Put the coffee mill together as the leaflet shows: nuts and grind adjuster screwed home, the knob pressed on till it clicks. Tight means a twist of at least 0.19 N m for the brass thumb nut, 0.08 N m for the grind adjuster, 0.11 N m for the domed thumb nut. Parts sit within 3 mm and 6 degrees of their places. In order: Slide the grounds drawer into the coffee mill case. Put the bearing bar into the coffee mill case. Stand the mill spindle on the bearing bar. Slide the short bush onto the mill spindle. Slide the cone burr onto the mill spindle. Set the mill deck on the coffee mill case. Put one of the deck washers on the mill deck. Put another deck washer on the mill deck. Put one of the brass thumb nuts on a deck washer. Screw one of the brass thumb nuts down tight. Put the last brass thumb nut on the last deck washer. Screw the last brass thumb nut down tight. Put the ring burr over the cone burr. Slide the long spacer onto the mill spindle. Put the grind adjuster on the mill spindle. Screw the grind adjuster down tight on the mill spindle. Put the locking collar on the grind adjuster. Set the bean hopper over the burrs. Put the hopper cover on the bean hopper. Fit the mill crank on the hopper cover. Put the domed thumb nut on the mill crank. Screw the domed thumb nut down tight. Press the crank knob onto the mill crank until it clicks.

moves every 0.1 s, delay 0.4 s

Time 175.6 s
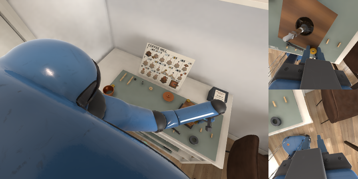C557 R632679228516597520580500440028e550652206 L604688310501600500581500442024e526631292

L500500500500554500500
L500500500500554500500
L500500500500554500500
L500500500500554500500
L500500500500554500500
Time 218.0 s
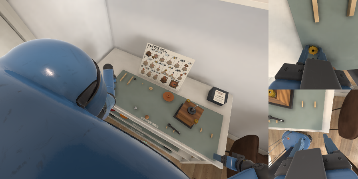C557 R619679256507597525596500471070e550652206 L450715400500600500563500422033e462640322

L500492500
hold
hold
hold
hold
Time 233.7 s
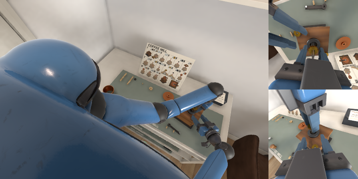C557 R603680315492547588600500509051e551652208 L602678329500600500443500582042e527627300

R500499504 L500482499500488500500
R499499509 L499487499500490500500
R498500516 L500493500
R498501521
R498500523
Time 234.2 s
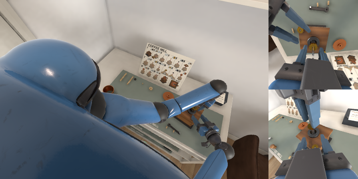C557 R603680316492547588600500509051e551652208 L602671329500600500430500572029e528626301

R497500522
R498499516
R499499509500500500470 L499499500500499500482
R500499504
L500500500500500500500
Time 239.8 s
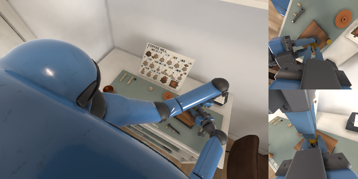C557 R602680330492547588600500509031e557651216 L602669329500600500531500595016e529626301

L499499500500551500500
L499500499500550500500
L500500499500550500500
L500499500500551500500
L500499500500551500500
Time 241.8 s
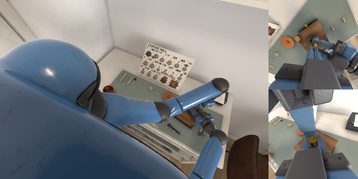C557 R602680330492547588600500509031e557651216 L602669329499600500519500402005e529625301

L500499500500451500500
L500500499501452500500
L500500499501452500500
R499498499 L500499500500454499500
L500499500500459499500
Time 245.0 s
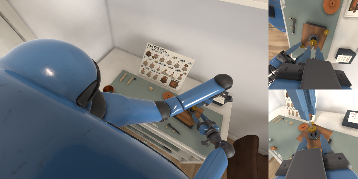C557 R603678316492547588600500509047e551652208 L602663329500600500561500580020e530624302

hold
hold
hold
L499500499
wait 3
R504500492496501500500 L496498504500498500510
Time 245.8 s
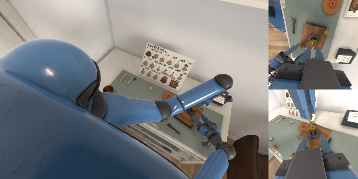C557 R603678315492547588600500509047e551652207 L602663329500600500561500580020e530624301

R509501482492503500500 L489496510500495499500
R514501468486507499500 L479498520500489497500
R519501454480510499500 L469502529499485496500
R520501445476511501500 L461509535498482497500
R520502440475511502500 L458516539498479498500
R518502437474512503500 L458521540498478497500
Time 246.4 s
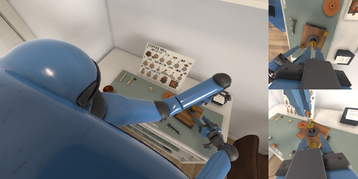C557 R606678310495554584600500505047e549652206 L598662332502600500556499583020e525627303

R515501437475512504500 L458522540499479497500
R511500441478510504500 L458522540500479497500
R507500448480508504500 L457521540500479496500
R503499462485506503500 L457521540500479496500
R502499477491504502500 L457521541501479496500
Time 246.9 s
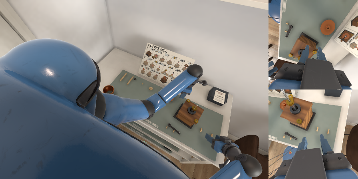C557 R617678277508586551599501483047e548652205 L576670352509600498520500598030e509637309

R501500489 L457522541501479497500
L457522541501479497500
R500500500499500501500 L457521541502479497500
L457521541502479497500
L457521542503479497500
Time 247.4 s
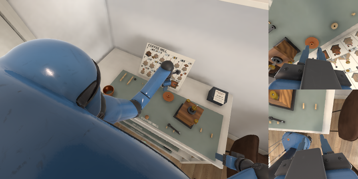C557 R620678256508596526596500471047e550652206 L552682375516599503479500598030e494641312

L457521542503479497500
L457521542503479497500
L457521542504479497500
L460519539504480498500
L464516534503482499500
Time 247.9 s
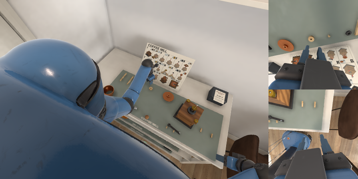C557 R620678256507597525596501471047e550652206 L528694398519597513442500581030e485641318

L474511525502487499500
L485506515502493499500
L494502507502497500500
hold
hold
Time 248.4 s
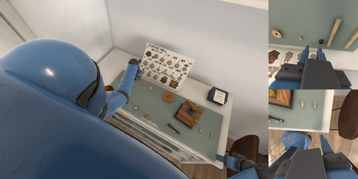C557 R620678256507597525596500471047e550652206 L507704417517596524418501557030e480637326

hold
L500500500
hold
R499501500
hold
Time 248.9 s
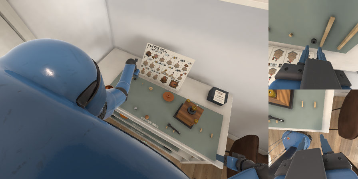C557 R620678256507597525596500471047e550652207 L503706422516595527414500551030e479636329

hold
hold
L500503500
L500508500
L500514500
L501518500
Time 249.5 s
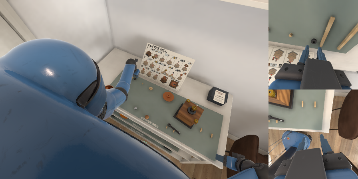C557 R620679256507597525596500471047e550652206 L503706422516595527414500551030e479636329

L501515500
L500509500
L500504499
hold
L500500500
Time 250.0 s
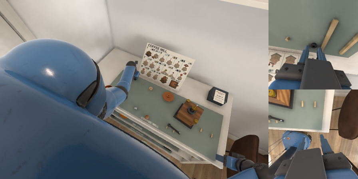C557 R620679256507597525596500471047e550652206 L503713422516595527414500551030e479634331

L499500500500500500486
hold
hold
hold
hold
hold
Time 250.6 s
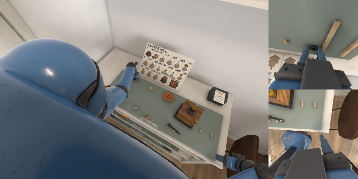C557 R620679256507597525596500471047e550652206 L503715422516595527414500551030e479634331

L500499500
L500496500
L500493500
L500490500
L500487500
L500488500
L500492500
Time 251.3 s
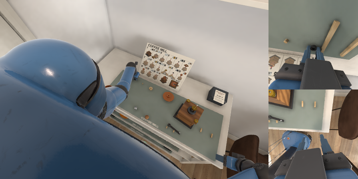C557 R620679256507597525596500471047e550652206 L503714422516595527414500551021e479634331

L500496499
hold
L500500500
hold
L501499499
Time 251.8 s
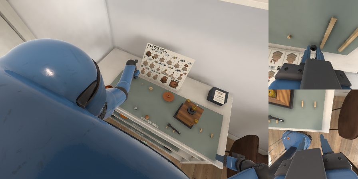C557 R620679256507597525596500471047e550652206 L503709422516595527414500551021e479635329

L506497495500501500500
L512494489500503500500
L523487479500506500500
L533481469500509500500
L541478462500511500500
L545476459499512500500
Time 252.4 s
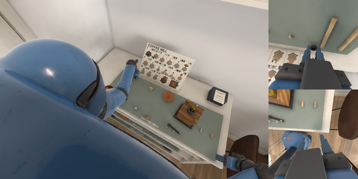C557 R620679256507597525596500471047e550652206 L504708421516595527414500552021e479636328

L545476458499513500500
L545477459499513499500
L546477458499512499500
L546477458500512500500
L546477458500513500500
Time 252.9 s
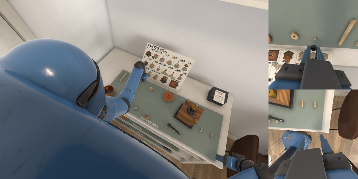C557 R620679256507597525596500471047e550652206 L523698404520595524424499566021e483643315

L546477458499513499500
L546476458499512499500
L546476458499512500500
L546477458499513500500
L546476458500513499500
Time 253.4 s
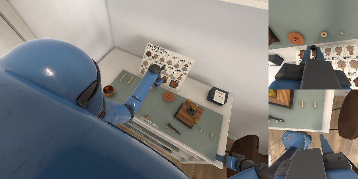C557 R620679256507597525596500471047e550652206 L548685380525595519442499582021e489645306

L546476457500512499500
L545476458499512500500
L545477458499513500500
L544480459500512500500
L539487463500510500500
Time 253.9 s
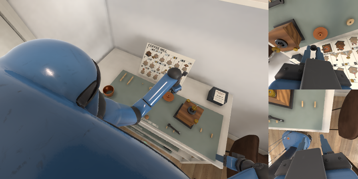C557 R620679256507597525596500471047e550652206 L576671355529595511465499594021e501642302

L531494470499509499500
L519500481499506499500
L509503491500503499500
L503503497
hold
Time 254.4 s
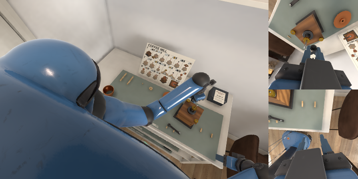C557 R619679256507597525596500471047e550652206 L598661334530595505485500599021e514637300

hold
hold
L500500500
L500501500
L499503501500500501500
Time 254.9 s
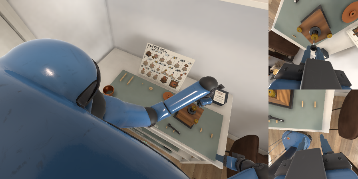C557 R620679256507597525596500471047e550652206 L604662329532595503491500600021e517635298

L499505501
L500506500
L499508500
L499510500
L500511500
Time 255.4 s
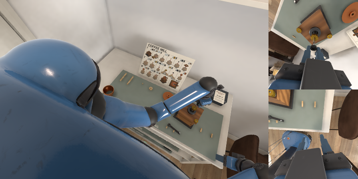C557 R620679256507597525596500471047e550652206 L604663329531595503491500600021e517635298

L500513500
L500514500
L500515500
L500514500
L499509499
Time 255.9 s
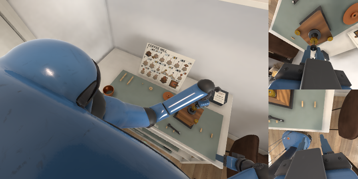C557 R620679256507597525596500471047e550652206 L604669329531595503491500600021e515636298

L500504500
L500501500
hold
hold
L500501500500500500512
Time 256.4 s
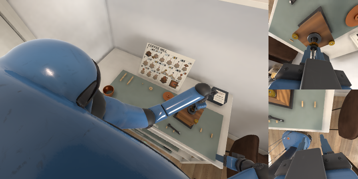C557 R620679256507597525596500471047e550652206 L604675329531595503491500600021e514637297

hold
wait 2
L500500500
hold
hold
L500496500
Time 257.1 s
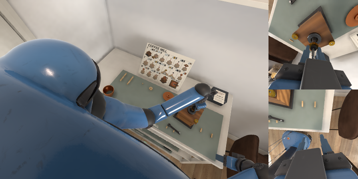C557 R620679256507597525596500471047e550652206 L604676329531595503491500600033e514637297

L500491500
L500477500
L500462500
L498456500
L494459502500498501486
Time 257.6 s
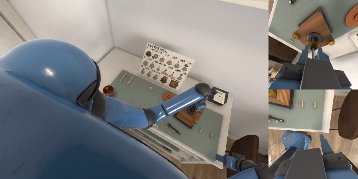C557 R620679256507597525596500471047e550652206 L604674329531595503491500600033e514637297

L481476508500495502500
L467493513500492502500
L453505519499489503500
L445512522499487504500
L441516523499486504500
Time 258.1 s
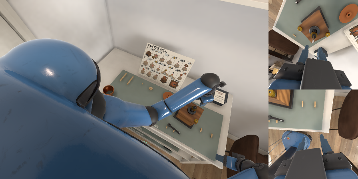C557 R619679256507597525596501471047e550652207 L600654331530595504487500599033e517635300

L439517524499486503500
L439517524499485503500
L439517523500485503500
L438517523500486503500
L438516523499486503500
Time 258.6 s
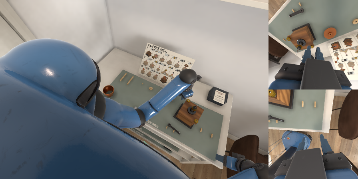C557 R620679256507597525596501471047e550652206 L570660342523597509464500593019e499644299

L438516522499486503500
L438517521498486504500
L437517520498486504500
L437516519497486504500
L437516519496486504500
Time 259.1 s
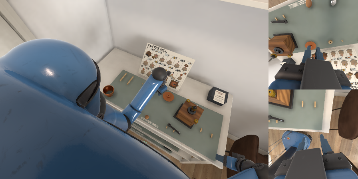C557 R620679256507597525596501471047e550652206 L536669355516598512440500580019e482650293

L437516519496486504500
L437516518496486504500
L436517517496486504500
L436517516496486503500
L438516516497486503500
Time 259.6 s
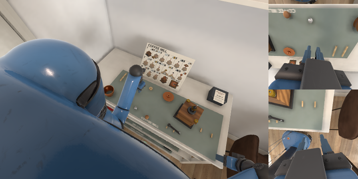C557 R620679256507597525596501471047e550652206 L504677364508599509422501563019e474651290

L441515515497487503500
L448516513497489502500
L463518510499492502500
L479520505499495502500
L491517502
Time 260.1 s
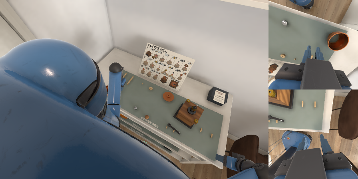C557 R620679256507597525596501471047e550652206 L467687374501600502408501538019e469650296

L497512501
L499507500501500500500
hold
hold
hold
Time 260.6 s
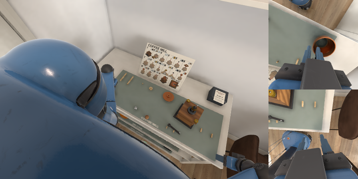C557 R620679256507597525596500471047e550652206 L456696376500600500405500530019e466649298

L501503500
L501507500
L500512501
L500514501
L500512500
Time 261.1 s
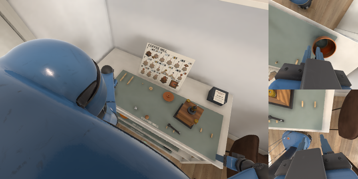C557 R620679256507597525596500471047e550652206 L456697376500600500405500530019e466649298

L500509499
L500504500
hold
L500500500500500500481
hold
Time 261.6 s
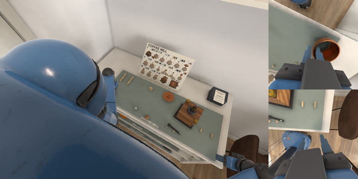C557 R620679256507597525596500471047e550652206 L456704377500600500405500530019e467650297

hold
hold
hold
hold
L500499500
L500496500
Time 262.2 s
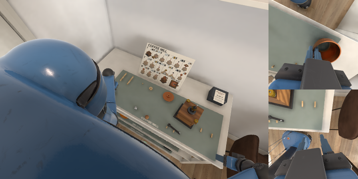C557 R620679256507597525596500471047e550652206 L456704377500600500405500530004e467650297

L500492500
L500488500
L500486500
L500488500
L500491500
hold
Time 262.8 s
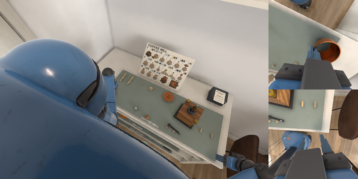C557 R620679256507597525596500471047e550652206 L456701377500600500405500530004e467649297

hold
L499499500
hold
L500499500
hold
L504498499500503500500
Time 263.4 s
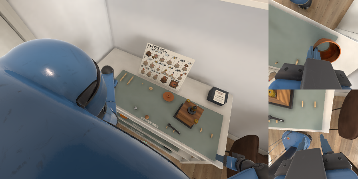C557 R620679256507597525596500471047e550652206 L456697376500600500405500530004e466649298

L511495497500510500500
L523490494500521501500
L537485490500534501500
L547482488500542500500
L551480487501546500500
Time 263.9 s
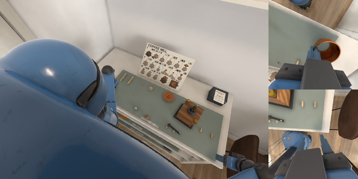C557 R620679256507597525596500471047e550652206 L457697376500600500406500534004e467649298

L552478487502548500500
L552477487504548500500
L552476488506548499500
L553475488507549499500
L554474489509549500500
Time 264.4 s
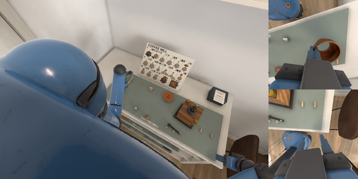C557 R619679256507597525596500471047e550652206 L483686370499600503462497592004e471650293

L555473489510548500500
L555473489510547500500
L554473489510547501500
L554474488510548502500
L555474488511548502500
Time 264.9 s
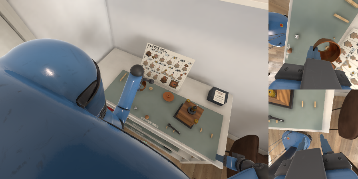C557 R620679256507597525596500471047e550652206 L513673364507599515552483584004e476650291

L554475488511547502500
L554475487511546503500
L554476487512546504500
L554476487512546505500
L554477486512546505500
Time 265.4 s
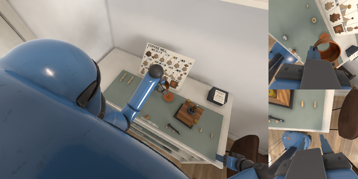C557 R620679256507597525596500471047e550652206 L543659357521595522597478506004e486648296

L554478486512546506500
L552481486511546507500
L552484486510545509500
L551490485508545512500
L549498485505546515500
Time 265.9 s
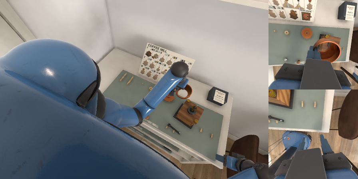C557 R620679256507597525596500471047e550652206 L574646349530593521565496424004e504641302

L543509486502542516500
L534520489499534515500
L521531492497523512500
L509539496496512509500
L501543499497505507500
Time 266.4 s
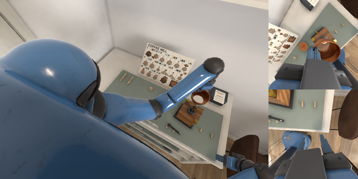C557 R619679256507597525596500471047e550652206 L601644341518598509482512402004e527625306

L498541500498501505500
L497535500498499504500
L498523500
L499511500499500501500
L499504500
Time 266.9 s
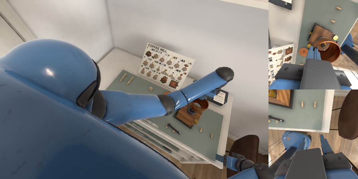C557 R620679256507597525596500471047e550652206 L607665339502600501458502409004e534618306

L499500500
hold
hold
L499502500
L499505500
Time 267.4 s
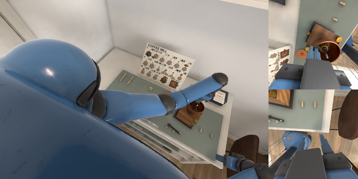C557 R620679256507597525596500471047e550652206 L607672339500600500458500409004e534617307

L499506500
L500507500
L500507500
L500505500
L499504500
L499502500
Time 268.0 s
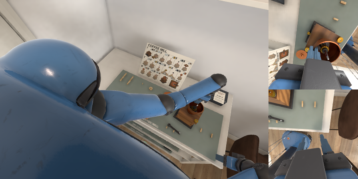C557 R619679256507597525596500471047e550652206 L607675339499600500458499409004e534618307

L500501500
hold
hold
L500500500500499500512
hold
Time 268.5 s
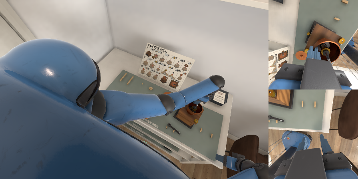C557 R620679256507597525596500471047e550652206 L607677339500600500458499409004e534618307

hold
hold
hold
hold
L499499500
L499497500
